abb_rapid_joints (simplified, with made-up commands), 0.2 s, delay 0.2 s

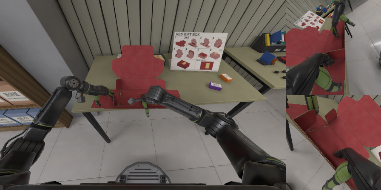R joints 49 21 -64 106 30 -88 52, 458 -12 803, -10 -3 -99, 96 27 -11, 96, tips 15 -13 123, 21 105 125, 4 106 125, -12 107 121, -28 103 103. L joints 32 41 -22 96 71 -80 -36, 489 231 823, 1 -1 -100, -50 86 -1, 70, tips 15 -4 125, 21 -89 125, 4 -89 125, -12 -90 122, -28 -91 108. Torso joints 367. Base. Head 0 49. Camera 97 2 1333, 66 0 -75, 0 -100 0
T_ROB_R: MoveAbsJ [49.4,20.5,-63.9,105.9,29.9,-88.2,52.1], v10, fine, tool0;
T_ROB_R: g_MoveTo 96.0;
T_ROB_R: Set_thumb [15.2,-13.2,122.6];
T_ROB_R: Set_index [20.8,104.5,124.6];
T_ROB_R: Set_middle [4.3,106.3,124.7];
T_ROB_R: Set_ring [-12.5,107.0,121.4];
T_ROB_R: Set_little [-28.0,103.4,102.8];
T_ROB_L: MoveAbsJ [31.6,40.6,-21.6,96.4,71.4,-80.2,-35.5], v10, fine, tool0;
T_ROB_L: g_MoveTo 69.6;
T_ROB_L: Set_thumb [15.2,-4.4,124.7];
T_ROB_L: Set_index [21.0,-89.0,125.5];
T_ROB_L: Set_middle [3.8,-89.0,125.2];
T_ROB_L: Set_ring [-12.4,-89.5,121.6];
T_ROB_L: Set_little [-27.7,-91.4,108.3];
Set_torso [367.0];
Set_base [0.0,0.0,0.0];
Set_head [0.1,48.8];

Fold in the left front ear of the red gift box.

T_ROB_R: MoveAbsJ [48.9,20.1,-64.1,103.2,32.2,-88.4,51.2], v60, fine, tool0;
T_ROB_R: g_MoveTo 95.7;
T_ROB_R: Set_thumb [15.3,-12.2,123.3];
T_ROB_R: Set_index [20.8,106.4,124.3];
T_ROB_R: Set_middle [4.7,100.9,128.2];
T_ROB_R: Set_ring [-12.5,107.3,121.9];
T_ROB_R: Set_little [-28.3,104.9,102.4];
T_ROB_L: MoveAbsJ [39.3,33.2,-28.7,90.2,73.8,-85.0,-46.3], v200, fine, tool0;
T_ROB_L: g_MoveTo 70.6;
T_ROB_L: Set_thumb [15.3,-4.2,124.7];
T_ROB_L: Set_index [21.1,-89.9,125.1];
T_ROB_L: Set_middle [3.8,-89.1,125.1];
T_ROB_L: Set_ring [-12.5,-89.7,121.6];
T_ROB_L: Set_little [-27.6,-92.1,108.3];
Set_head [0.2,48.8];
